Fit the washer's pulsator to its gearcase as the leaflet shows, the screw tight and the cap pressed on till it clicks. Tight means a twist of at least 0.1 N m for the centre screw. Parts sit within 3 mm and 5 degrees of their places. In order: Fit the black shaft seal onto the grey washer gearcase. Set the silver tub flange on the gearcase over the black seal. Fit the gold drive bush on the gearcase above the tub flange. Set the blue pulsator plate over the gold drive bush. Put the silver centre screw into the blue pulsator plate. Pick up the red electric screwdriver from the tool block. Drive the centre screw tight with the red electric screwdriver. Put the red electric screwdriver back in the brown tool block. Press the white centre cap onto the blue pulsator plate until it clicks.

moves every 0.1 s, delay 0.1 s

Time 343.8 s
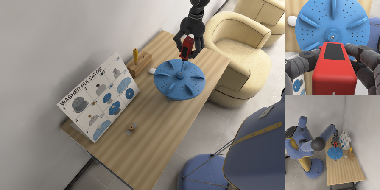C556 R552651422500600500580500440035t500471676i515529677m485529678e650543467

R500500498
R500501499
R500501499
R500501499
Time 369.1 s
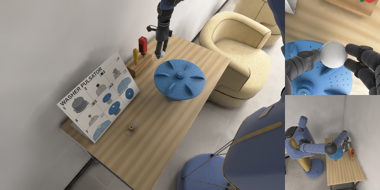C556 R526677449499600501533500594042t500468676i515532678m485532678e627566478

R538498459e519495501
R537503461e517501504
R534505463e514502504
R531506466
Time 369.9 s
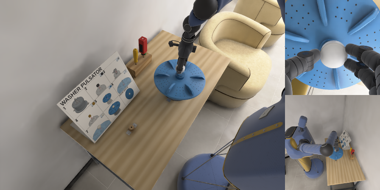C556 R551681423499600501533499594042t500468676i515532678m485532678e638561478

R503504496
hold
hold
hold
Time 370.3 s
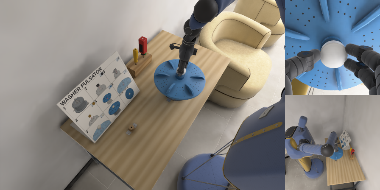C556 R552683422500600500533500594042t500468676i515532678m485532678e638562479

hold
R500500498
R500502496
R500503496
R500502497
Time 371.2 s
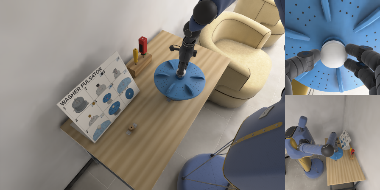C556 R552685421500600500533500594042t500468676i515532678m485532678e637564479

R500502498
R500502499e501501501
R500503499
R500503498
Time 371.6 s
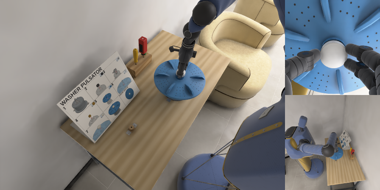C556 R552686421500600500533500594042t500468676i515532678m485532678e636564479

R500504498
R500505498
R500505498
R500499499
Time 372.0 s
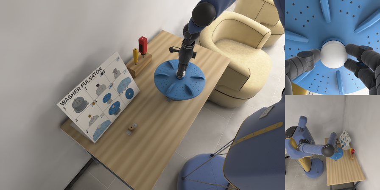C556 R552688421500600500533500594042t500468676i515532678m485533678e635564480

hold
hold
hold
hold
hold
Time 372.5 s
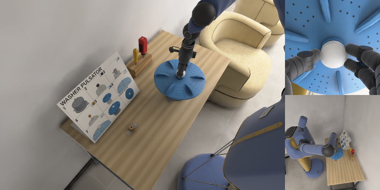C556 R552687421500600500533500594042t500468676i515532678m485532678e636565480

hold
R500498498
R501496498
hold
hold
R501498498
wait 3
Rt500517495i500487496m500486496
Rt500507499i500494499m500494499
Rt500499500i500501500m500501500
Rt500498500i500502500m500502500
Rt500497500i500503500m500503500
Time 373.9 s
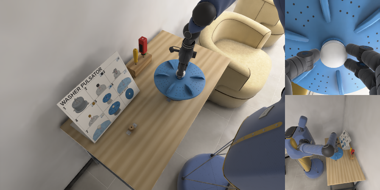C556 R552687421500600500533500594046t500466677i515534678m485534678e636564480

Rt500497500i500504500m500504500
R500499499t500489500i500510500m500510500
Rt500486500i500514500m500512500
Ri500511500m500510500
Ri500506500
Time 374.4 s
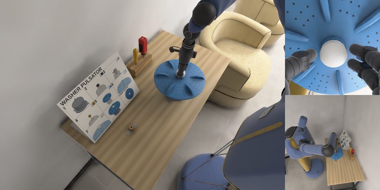C556 R552687421500600500533500594063t500457677i515542678m485542678e636564480

hold
hold
R500498498
R501487498
R502473497
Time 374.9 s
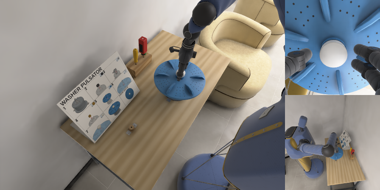C556 R552687421500600500533500594074t500451677i515548678m485547678e636564480

R505463494
R507459492e519480491
R509461491e519481491
R510467491e517485493
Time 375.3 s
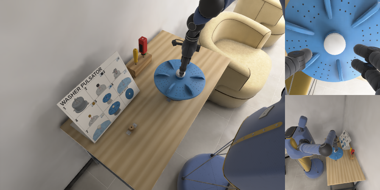C556 R554674419499600500533500594074t500451677i515548678m485547678e642558477

R508475492
R506482493
R504489495
R502495497500499500500
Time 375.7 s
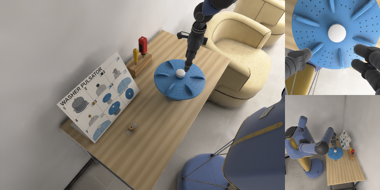C556 R557663417499600500533500594074t500451677i515548678m485547678e647552474

hold
hold
hold
hold
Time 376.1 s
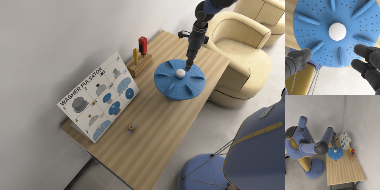C556 R558662416499600500532500595074t500451677i515548678m485547678e648552474

hold
hold
hold
hold
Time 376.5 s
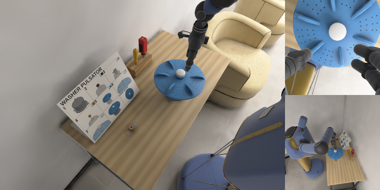C556 R558662416499600500532500595074t500451677i515548678m485547678e648552474

hold
hold
hold
hold
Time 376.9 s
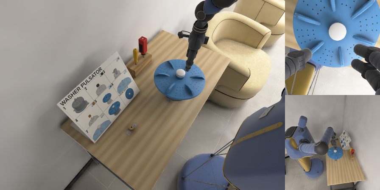C556 R558662416499600500532500595074t500451677i515548678m485547678e648552474

done
